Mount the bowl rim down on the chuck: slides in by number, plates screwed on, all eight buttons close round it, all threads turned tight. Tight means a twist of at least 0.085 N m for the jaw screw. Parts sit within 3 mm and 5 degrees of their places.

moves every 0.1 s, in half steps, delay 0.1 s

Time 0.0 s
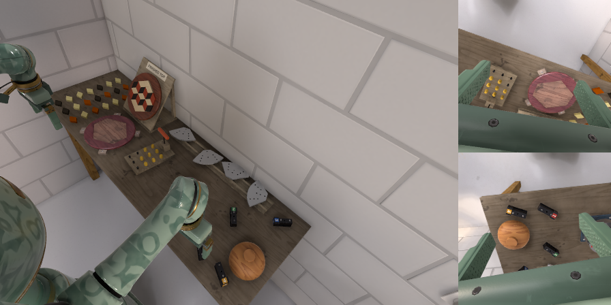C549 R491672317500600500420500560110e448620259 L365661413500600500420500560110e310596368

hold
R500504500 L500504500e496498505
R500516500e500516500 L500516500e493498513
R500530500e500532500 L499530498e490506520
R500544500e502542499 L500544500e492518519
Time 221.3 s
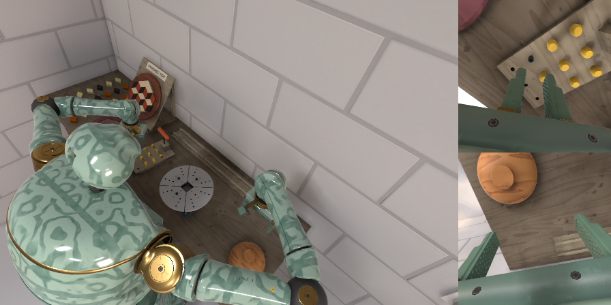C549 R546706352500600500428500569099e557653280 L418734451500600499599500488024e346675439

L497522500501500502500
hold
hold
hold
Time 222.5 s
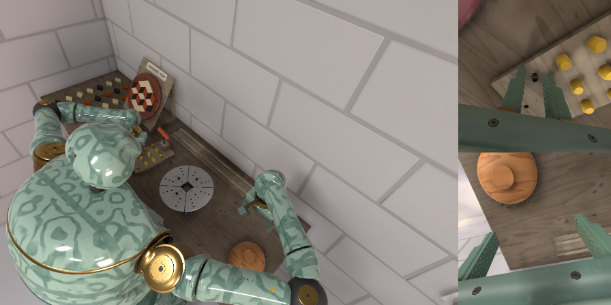C549 R546706352500600500428500569099e557653280 L417745452500600500600500490024e347678439

hold
hold
hold
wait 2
L499482498
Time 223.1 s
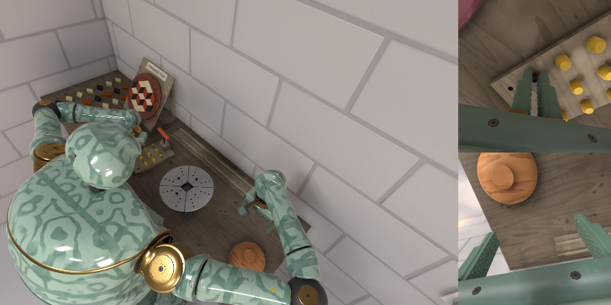C549 R546706352500600500428500569099e557653280 L417745452500600501600500490009e346678439

L502462496499498498500
L515444486500484500500
L529436472498468501500
L550436454498448501500
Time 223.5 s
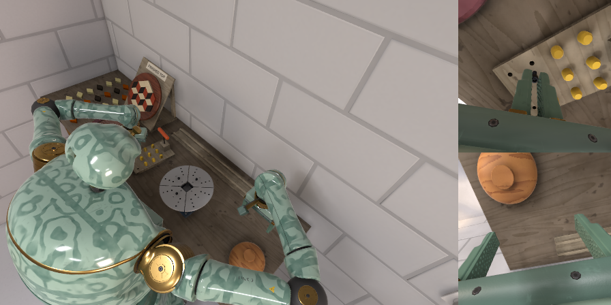C549 R546706352500600500428500569099e557653280 L419736450501600501600499499009e346676439

L565442440498428501500
L573450431500418500500
L576454429500414500500
L578458427500412500500
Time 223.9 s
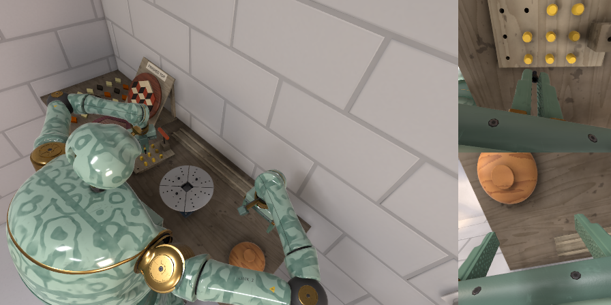C549 R546706352500600500428500569099e557653280 L433724437500600501587499550009e359672446

L579462426499412498500e603444519
L579462426499412498500e606438509
L579462426499410498500
L579462426499410498500
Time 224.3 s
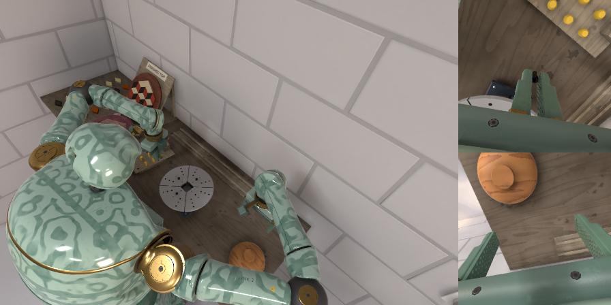C549 R546706352500600500428500569099e557653280 L450715421500600501538500592009e381660450

L579462426499412498500
L581464425499412498500
L581466425499410498500
L583470424499408498500
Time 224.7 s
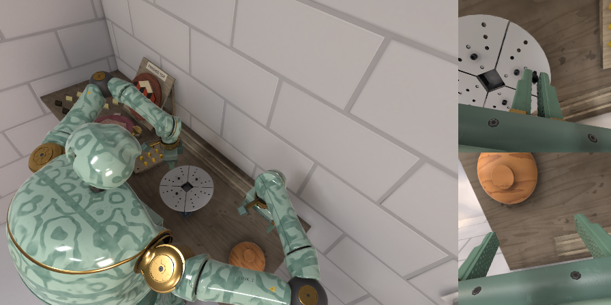C549 R546706352500600499428500569099e557653280 L467708405499600500474499597009e405645445

L583476424500408497500
L579494426499412496500
L574514433499420496500
L555536453499444496500
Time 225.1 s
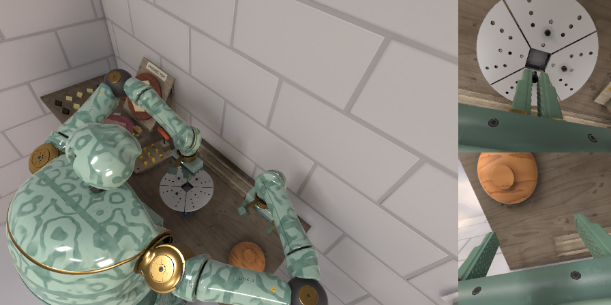C549 R546706352500600500428500569099e557653280 L484705389499600500420499560009e425632430

L530548474498468497500
L511542489498486497500
L503528498499496498500
L500514500
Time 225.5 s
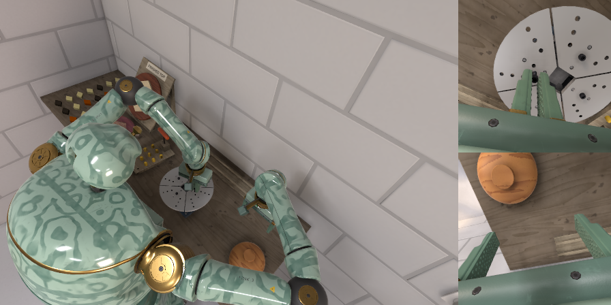C549 R546706352500600500428500569099e557653280 L490714384500600499409500541009e435634423

hold
hold
L499498498
L499500498
L500506497
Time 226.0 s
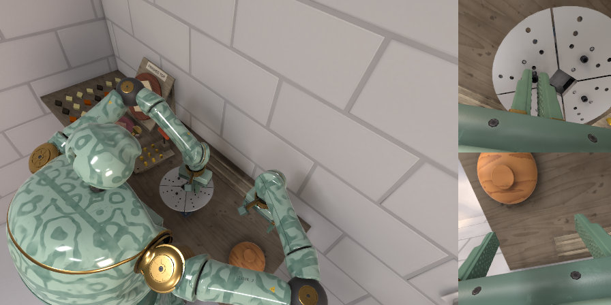C549 R546706352500600500428500569099e557653280 L490715384500600499409500541009e435635423

L500514497
L499514498
L499510498
L499510498
